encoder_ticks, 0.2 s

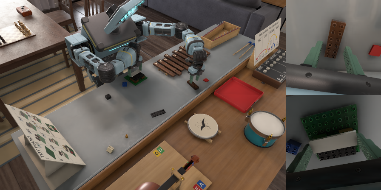R joints 127 2 -89 120 -88 89 -68, 300 53 56, 0 1 -100, -11 99 1, 95. L joints 132 41 -103 70 98 -86 21, 635 328 56, 0 0 -100, 14 99 0, 46. Torso joints 296. Base. Camera 1292 -659 1039, -55 44 -71, 62 79 0
3491,2073,1031,3411,1051,3061,1269,95,3555,2513,881,2847,3167,1075,2282,46,296,0,0,2048

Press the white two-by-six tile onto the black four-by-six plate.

3488,2075,1028,3407,1048,3060,1263,85,3555,2513,881,2846,3167,1075,2282,46,296,0,0,2048
